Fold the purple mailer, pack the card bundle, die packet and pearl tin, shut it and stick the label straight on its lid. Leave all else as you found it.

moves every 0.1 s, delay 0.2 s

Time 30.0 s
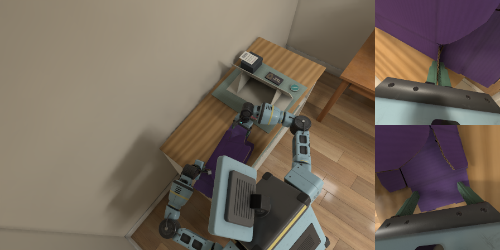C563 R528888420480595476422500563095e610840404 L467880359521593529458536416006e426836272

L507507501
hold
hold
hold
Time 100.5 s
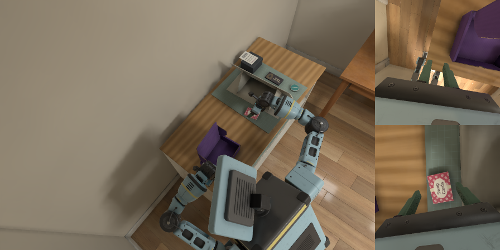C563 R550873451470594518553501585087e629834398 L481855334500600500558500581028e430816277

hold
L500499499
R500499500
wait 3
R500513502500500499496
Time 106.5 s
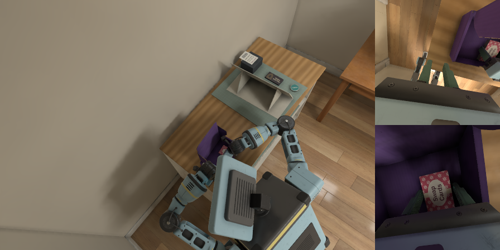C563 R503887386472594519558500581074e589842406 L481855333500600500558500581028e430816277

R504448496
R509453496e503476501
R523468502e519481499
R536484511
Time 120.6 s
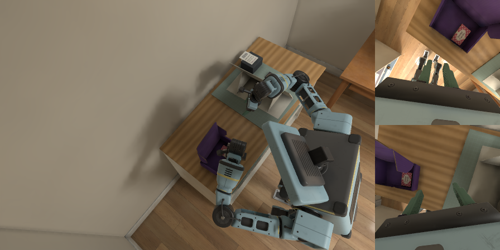C563 R538822438460591509528502596074e621809463 L511830350498600506545495589047e494798275

R527477539500506512500 L472523496509535503538
R526477539500507512507 L472522497509535503500
R528478539501507512500 L473522497510534503500
R530479539501507512500 L473522498510534504500
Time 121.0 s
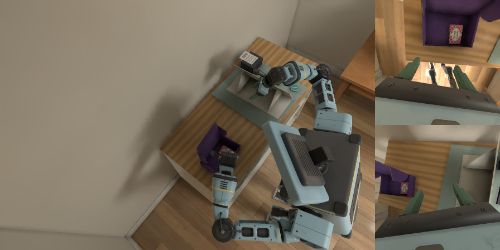C563 R550811456445582513536509593081e647802462 L500840348501598521584488553100e494806262

R532483538500507511500 L473522498509535504500
R533488538500506509500 L472522498509535504500e503513487
R536498536499506501500 L472522499510534503500e503512492
R538509533497507493500 L473522500510535503500e502514499
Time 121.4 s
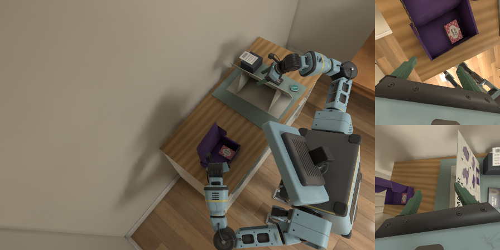C563 R563804474434573519543516589081e671790452 L488849346510594532599489502100e496814255

R535524527497507489500 L477524504510535504500e502515508
R531534523497507488500 L482526509509532504500e502514516
R527539523497507488500 L493525515506523503500
R522542524497507488500 L504522518503512502500
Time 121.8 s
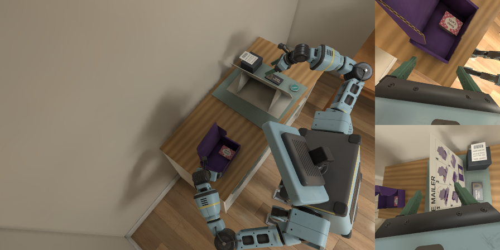C563 R578813487447581523554512583081e677787447 L477860348524590537587497451100e496820258

R519543525497507488500 L505513513
R516544525497506488500
R514544525497506489500 L500500500500500500500
R513544525497506490500
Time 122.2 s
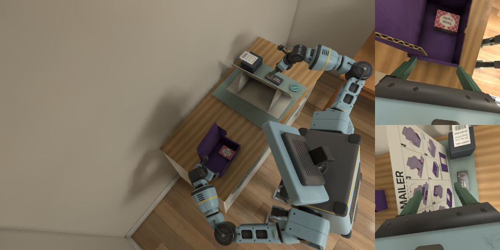C563 R585829497462590523562506578081e674787450 L478866353526589537582500442100e497823263

R513545525499504494500
R513545525 L500500500
R513544525
R512545524
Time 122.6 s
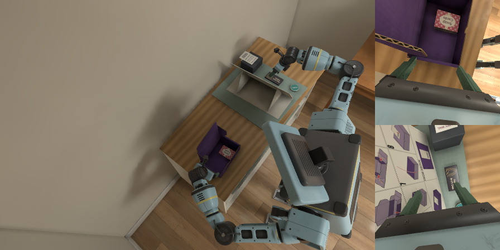C563 R590849508475594523568500573081e668791454 L478866353526589537581500442100e497823263

R509547519
R506546512
R503528506
hold
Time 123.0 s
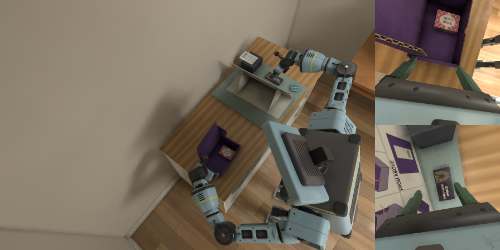C563 R594870518475594523568500573081e663797457 L478866353526589537581500442100e497823263

hold
hold
hold
R502511503500500500496 L500507499
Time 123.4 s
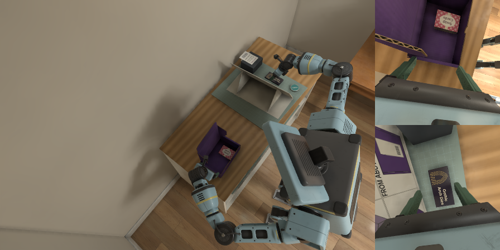C563 R595874519475594523568500573081e663797457 L478866353526589537581500442100e497823263

R504523505 L499515497
R503528504500501500496 L499521498
R501525503 L500522500
R501515501 L501515500
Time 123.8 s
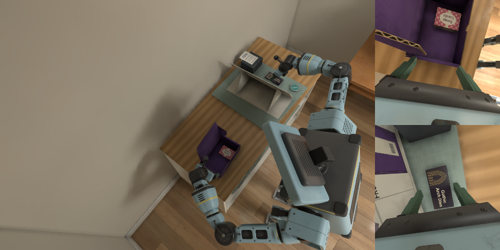C563 R596881520475594523568500573075e661800458 L478871352526589537581500442100e498826263

R500505500
hold
R499501500500500500496
hold
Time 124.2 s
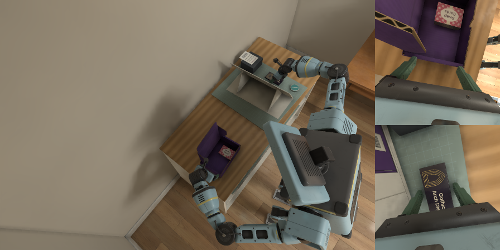C563 R596886521475594524569500573074e660802458 L478873352527589538581500442100e498827263

R499501500500500499496
hold
R499501501500500500496
hold
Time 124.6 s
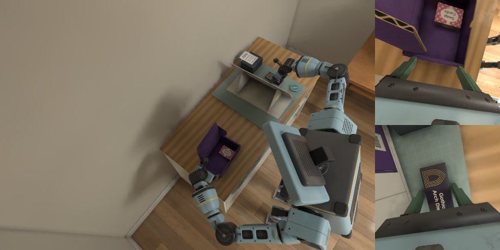C563 R596886521475594524569500573067e659802458 L478873352527588538581500442100e498827263

R500501501500500500496
hold
R500501501500500499496
hold
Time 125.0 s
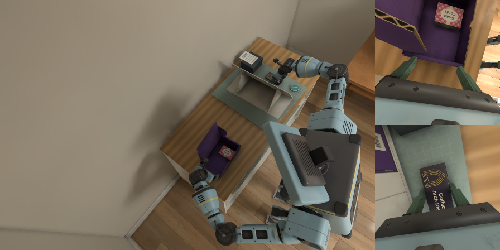C563 R596886520475594524569500573060e660802458 L478873352527588538581500442100e498827263

R500497501500500500496
R499480501
R498464501
R499473500
hold
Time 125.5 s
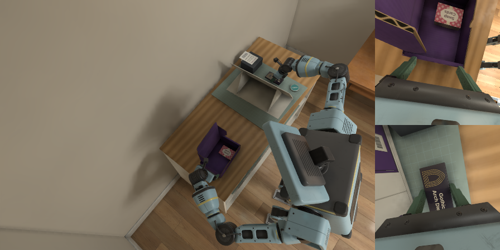C563 R596878521475594524569500573059e662799457 L478873352527588538581500442100e498827263

R499500501
R499500501500500500506
hold
hold
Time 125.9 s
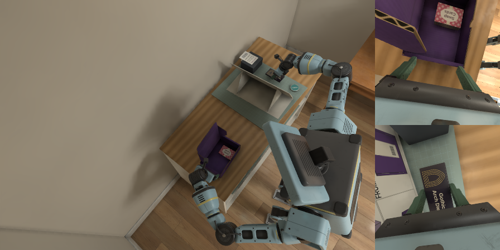C563 R596876521475594524569500573059e662798457 L478873352527588538581500442100e498827263

hold
R499501501
hold
hold
R499500500
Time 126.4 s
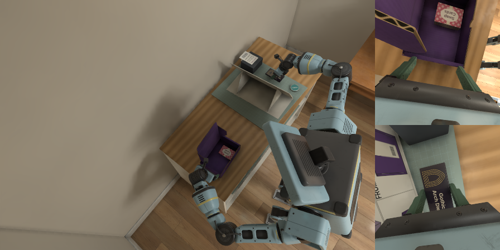C563 R596876521475594524569500573059e662798457 L478873352527588538581500442100e498827263

hold
R499487500
R500465501
R504450502502500500500e513487492
R509448502506499499500e517485489
R514450503509499498500
